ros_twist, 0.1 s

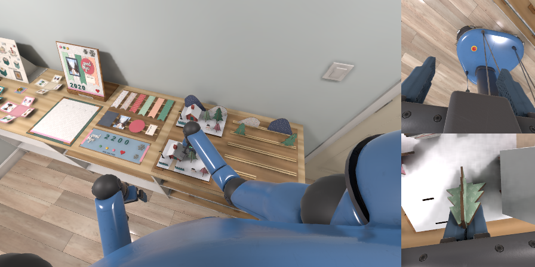R 507 -68 68, 0 0 -100, 50 87 0, 7. L 299 232 156, 0 -1 -100, 0 -100 1, 94. Base. Camera 98 -15 898, 53 -12 -84, -22 -98 0

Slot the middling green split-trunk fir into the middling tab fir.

right_twist: {linear: {x: 0.000, y: 0.000, z: 0.000}, angular: {x: 0.00, y: 0.00, z: 0.00}}
right_gripper: {position: 0.018}
left_twist: {linear: {x: 0.000, y: 0.000, z: 0.000}, angular: {x: 0.00, y: 0.00, z: 0.00}}
left_gripper: {position: 0.094}
cmd_vel: {linear: {x: 0.000, y: 0.000}, angular: {z: 0.00}}
